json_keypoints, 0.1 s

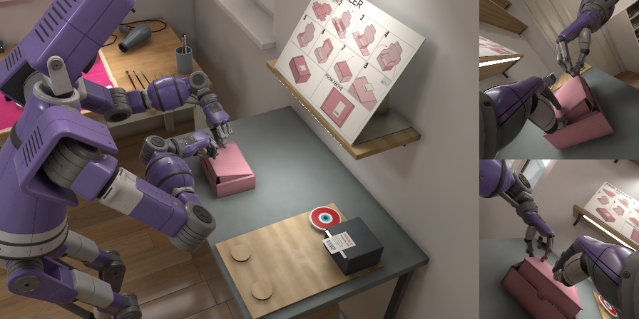R 455 25 916, 49 9 -86, 85 16 50, 0, tips 14 43 123, 22 52 125, 4 50 125, -12 51 122. L 531 95 877, 3 -40 -92, -8 91 -40, 8, tips 16 -32 123, 15 -66 124, 7 -43 70, -10 -41 62. Base. Camera 45 -1029 1891, 33 67 -66, 90 -44 0
{"right": {"points": [396.1, 14.3, 1019.4, 446.8, 23.9, 910.7, 463.8, 27.1, 920.7], "thumb": [14.4, 43.0, 123.1], "index": [21.8, 52.2, 125.4], "middle": [3.8, 49.9, 125.0], "ring": [-12.1, 50.6, 121.8]}, "left": {"points": [527.5, 142.8, 986.5, 530.0, 107.4, 871.0, 532.1, 82.2, 882.1], "thumb": [15.8, -31.9, 122.9], "index": [15.0, -65.6, 124.5], "middle": [6.8, -43.4, 69.9], "ring": [-9.9, -41.2, 62.0]}, "base": [0.0, 0.0, 0.000]}

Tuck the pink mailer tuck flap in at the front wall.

{"right": {"points": [403.8, 12.9, 1008.1, 454.5, 22.5, 899.3, 471.5, 25.7, 909.3], "thumb": [15.0, 44.7, 122.6], "index": [22.1, 50.2, 124.9], "middle": [4.3, 48.9, 125.1], "ring": [-12.2, 50.8, 121.9]}, "left": {"points": [525.5, 139.7, 979.0, 526.8, 104.7, 863.5, 528.6, 81.6, 873.3], "thumb": [15.4, -31.9, 123.0], "index": [16.3, -60.1, 123.6], "middle": [6.7, -43.6, 69.7], "ring": [-9.9, -41.3, 61.5]}, "base": [0.0, -0.1, 0.000]}
